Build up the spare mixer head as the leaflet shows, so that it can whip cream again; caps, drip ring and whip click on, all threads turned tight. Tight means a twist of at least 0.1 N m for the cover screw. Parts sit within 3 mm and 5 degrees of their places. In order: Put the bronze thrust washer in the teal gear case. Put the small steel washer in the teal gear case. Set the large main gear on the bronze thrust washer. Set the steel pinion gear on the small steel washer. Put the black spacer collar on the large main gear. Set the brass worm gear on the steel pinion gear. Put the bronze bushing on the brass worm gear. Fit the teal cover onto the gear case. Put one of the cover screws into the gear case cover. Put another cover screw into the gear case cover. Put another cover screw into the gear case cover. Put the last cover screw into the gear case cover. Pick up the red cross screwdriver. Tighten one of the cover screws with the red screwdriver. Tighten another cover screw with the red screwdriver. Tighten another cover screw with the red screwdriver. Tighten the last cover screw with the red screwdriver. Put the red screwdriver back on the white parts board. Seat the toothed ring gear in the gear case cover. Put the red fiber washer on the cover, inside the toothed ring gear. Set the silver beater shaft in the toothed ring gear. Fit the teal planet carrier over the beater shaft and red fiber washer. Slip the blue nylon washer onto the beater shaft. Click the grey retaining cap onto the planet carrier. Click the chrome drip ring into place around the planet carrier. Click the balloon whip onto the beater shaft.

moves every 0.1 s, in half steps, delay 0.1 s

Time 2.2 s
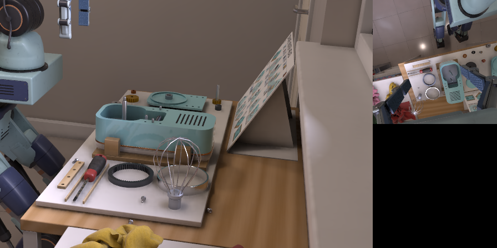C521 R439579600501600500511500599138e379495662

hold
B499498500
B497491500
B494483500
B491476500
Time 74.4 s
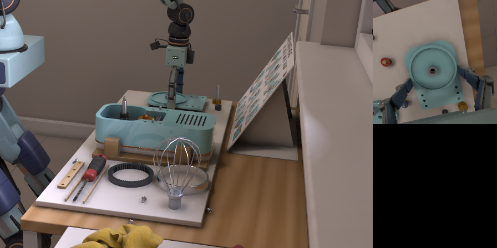C521 R499653709500600500514500599127e447520682

R488454458
R478456431
R477458415
R475458409
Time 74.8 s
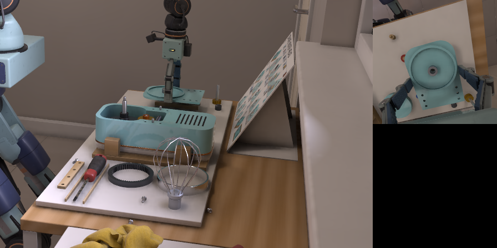C521 R496644698501600501514499599127e444511676

R473458408
R473458410
R473458410
R473458410
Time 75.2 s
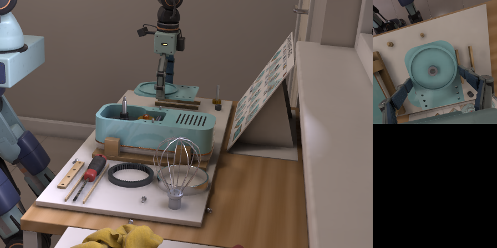C521 R491636678501600501514499599127e438501664

R473458410
R473458410
R473460410
R473460410
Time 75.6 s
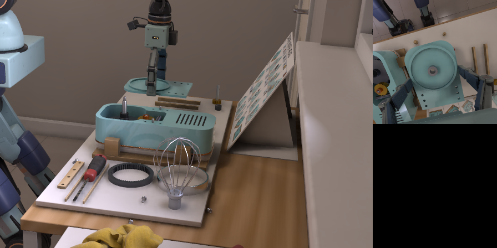C521 R485627658501600500514500599127e429493653

R473458410
R473460410
R473466408
R471476408
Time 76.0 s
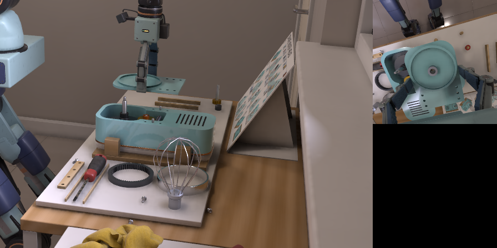C521 R479619638500600500514500599127e420487644

R473490410
R477502415500502500500
R481506435
R486504456
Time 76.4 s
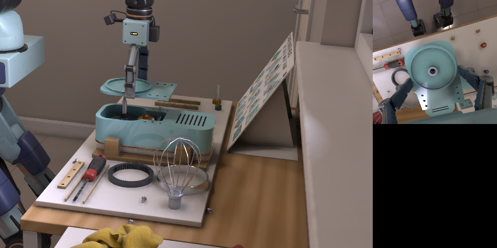C521 R474618619500600501515499599127e416486638

R493502479
hold
hold
hold
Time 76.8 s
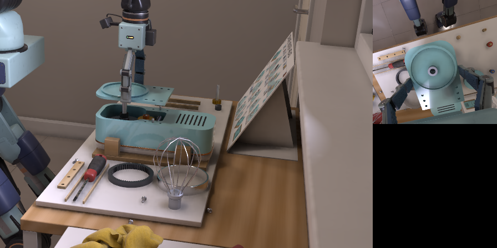C521 R473619615500600500515500599127e416486635

hold
R500502500
R500506500
R500508500
R500508500
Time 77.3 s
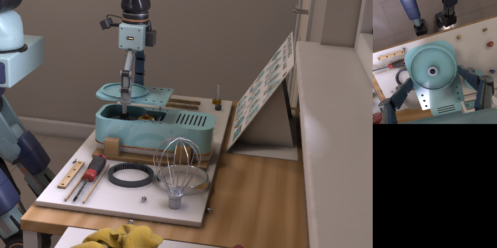C521 R473620615500600500515500599127e417486635

R500508500
R500508500
R498508500
R498508500
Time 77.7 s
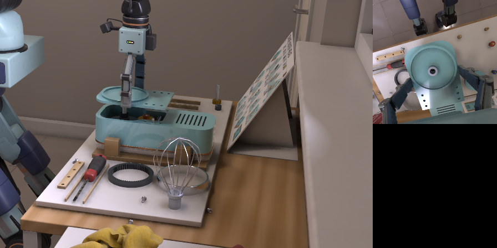C521 R473622615500600500515500599127e419487635

R500508500
R500508500
R500508500
R500508500
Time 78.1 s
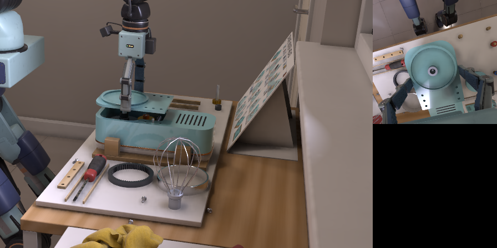C521 R473624615500600500515500599127e420488634

R500508500
R500508500
R500506500
R500506500
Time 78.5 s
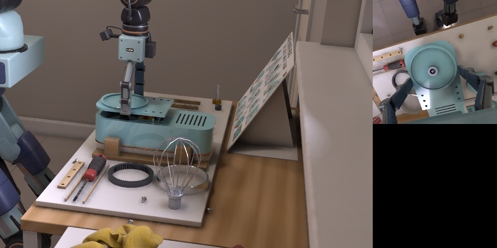C521 R473627615500600500515500599127e422489634

R500508500
R500508500
R500508500
R500508500
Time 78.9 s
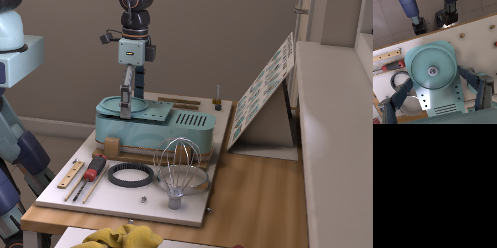C521 R473629615500600500515500599127e423490633

R500508500
R500508500500500502500
R500508500
R500504500
